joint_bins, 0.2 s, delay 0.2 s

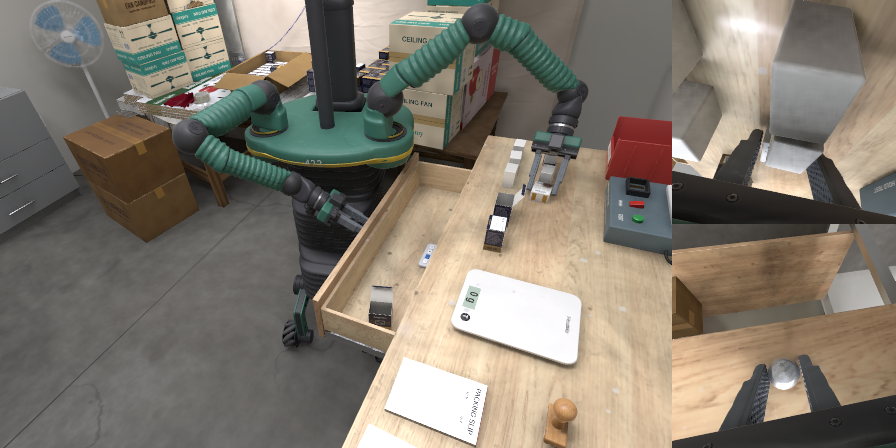R joints 20 83 45 134 -32 -30 -68, 286 170 60, 7 87 -49, -100 8 -1, 36. L joints 91 44 1 87 42 70 -130, 225 644 196, 64 -20 -74, 30 95 0, 50. Torso joints 579. Base. Camera 1227 390 852, -74 -25 -62, -24 97 -9

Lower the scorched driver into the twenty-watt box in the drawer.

128 128 128 128 128 128 128 60 124 123 126 130 125 126 134 81 128 128 128 128
